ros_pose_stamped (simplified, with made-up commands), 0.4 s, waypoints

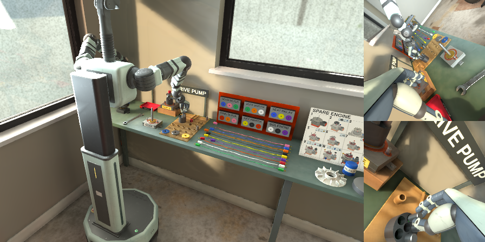R 564 -198 864, -2 2 -100, 96 -27 -2, 10, tips 12 26 105, 20 48 105, 6 48 105, -8 34 52. L 518 206 1013, 0 0 -100, -7 100 0, 81, tips 13 10 103, 18 -89 104, 3 -89 105, -11 -90 102. Base. Camera -927 -934 1638, 79 40 -46, 46 -89 2
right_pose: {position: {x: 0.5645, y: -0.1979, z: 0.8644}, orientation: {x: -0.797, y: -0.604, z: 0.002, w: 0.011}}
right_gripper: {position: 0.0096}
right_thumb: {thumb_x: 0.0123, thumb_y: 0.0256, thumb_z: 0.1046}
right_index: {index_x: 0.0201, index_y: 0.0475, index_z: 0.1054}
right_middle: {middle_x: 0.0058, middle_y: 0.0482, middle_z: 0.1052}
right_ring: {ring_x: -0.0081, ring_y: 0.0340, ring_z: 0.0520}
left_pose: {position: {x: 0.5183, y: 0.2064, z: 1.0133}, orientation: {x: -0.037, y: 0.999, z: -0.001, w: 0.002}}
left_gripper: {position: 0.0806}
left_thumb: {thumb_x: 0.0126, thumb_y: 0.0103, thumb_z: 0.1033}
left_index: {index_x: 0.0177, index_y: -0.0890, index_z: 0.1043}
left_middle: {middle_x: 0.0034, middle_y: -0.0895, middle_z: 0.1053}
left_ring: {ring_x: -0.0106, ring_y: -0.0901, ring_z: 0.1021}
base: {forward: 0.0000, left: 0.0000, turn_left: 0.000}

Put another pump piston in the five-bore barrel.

right_pose: {position: {x: 0.5645, y: -0.1979, z: 0.8524}, orientation: {x: -0.797, y: -0.604, z: 0.001, w: 0.010}}
right_gripper: {position: 0.0000}
right_thumb: {thumb_x: 0.0128, thumb_y: 0.0300, thumb_z: 0.1037}
right_index: {index_x: 0.0196, index_y: 0.0453, index_z: 0.1047}
right_middle: {middle_x: 0.0056, middle_y: 0.0486, middle_z: 0.1051}
right_ring: {ring_x: -0.0081, ring_y: 0.0340, ring_z: 0.0519}
left_pose: {position: {x: 0.5186, y: 0.2064, z: 1.0135}, orientation: {x: -0.037, y: 0.999, z: -0.001, w: 0.002}}
